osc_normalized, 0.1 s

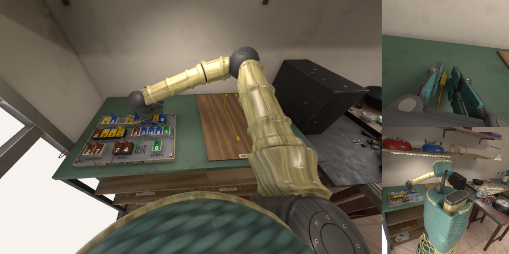R 830 -95 35, 63 -45 -63, -58 -81 0, 22. Base. Head -22 46. Camera 125 -31 524, 64 -26 -72, -38 -93 0

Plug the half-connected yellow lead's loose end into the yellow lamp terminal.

[0.002, -0.004, -0.011, 0.000, 0.000, 0.000, 0.61, 0.000, 0.000, 0.000, 0.000, 0.000]
